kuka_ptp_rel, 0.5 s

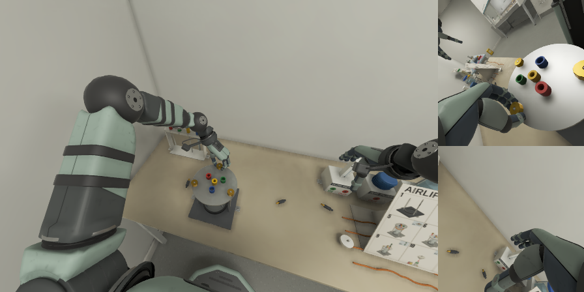R joints 168 44 31 127 52 -7 -19, 456 -248 360, 1 0 -100, 100 0 1, 81, tips 13 -10 103, 18 89 104, 3 90 105, -11 90 102. L joints 126 13 6 87 -33 -46 -88, 498 124 193, 1 0 -100, 26 97 0, 16, tips 17 -25 104, 20 -56 105, 4 -52 104, -8 -36 47. Torso joints 744. Base. Camera 133 21 717, 65 19 -73, 28 -96 0

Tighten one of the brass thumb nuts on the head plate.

R: PTP_REL {A1 -0.33, A2 0.05, A3 -0.15, A4 -0.37, A5 -0.17, A6 0.06, A7 -0.34}
L: PTP_REL {A1 -13.41, A2 -10.01, A3 2.73, A4 -27.07, A5 -15.08, A6 -37.38, A7 -23.14}
L: GRIP(0.0)
L: SET_thumb({thumb_x -3.1, thumb_y -1.3, thumb_z -0.8})
L: SET_index({index_x -0.1, index_y -0.7, index_z 0.8})
L: SET_middle({middle_x -0.2, middle_y 1.0, middle_z -0.2})
